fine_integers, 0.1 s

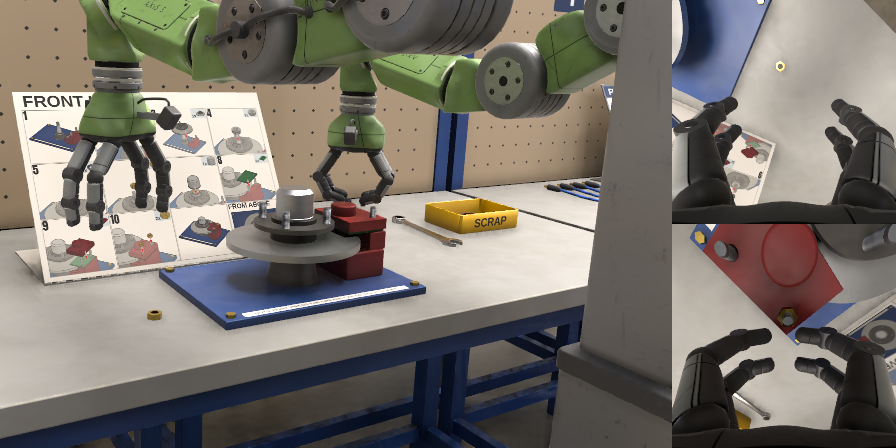R 582 -116 104, 0 0 -100, 65 76 0, 23, tips 18 -19 131, 18 19 131, -18 19 130, -18 -19 130. L 522 290 143, 0 0 -100, -50 86 0, 105, tips 19 61 147, 18 -60 147, -18 -61 147, -18 61 147. Base. Camera -407 579 364, 81 -54 -24, -55 -84 5
58204,-11632,10368,-10907,-29431,51,2270,1831,-1938,13086,1842,1932,13102,-1842,1913,13017,-1842,-1878,13020,52204,29004,14258,-8205,30324,44,10518,1867,6102,14714,1842,-6015,14710,-1842,-6084,14694,-1842,6090,14708,0,0,0

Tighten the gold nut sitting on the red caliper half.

57999,-10890,10394,-8431,-30229,66,2254,1832,-1945,13085,1842,1929,13110,-1842,1836,13003,-1842,-1887,13013,52187,29037,14259,-8205,30321,44,10553,1866,6099,14716,1842,-6044,14705,-1842,-6167,14675,-1842,6060,14713,-1,18,0
